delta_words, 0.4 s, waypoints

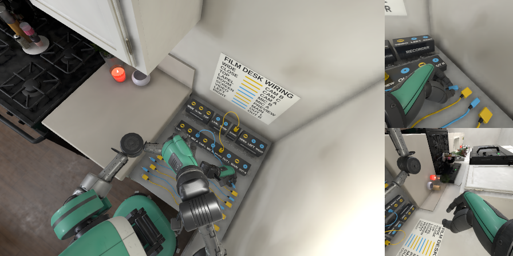R 27 519 154, 38 67 64, -85 -1 52, 10, tips 15 29 125, 15 65 125, 6 44 74, -10 40 66, -21 39 60. L 292 1011 88, 41 75 -52, -78 -1 -62, 0, tips 15 -35 124, 17 -55 126, 6 -43 70, -10 -40 61, -21 -40 56. Base. Camera 1028, 8 93 36, 100 -8 0

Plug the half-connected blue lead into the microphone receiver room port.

R left 1 close 1t500500500i499500500m500500499r500500500l500500500 L up 18 tipaway 0t502484495i502515494m500500495r500499497l500500497 B500500500
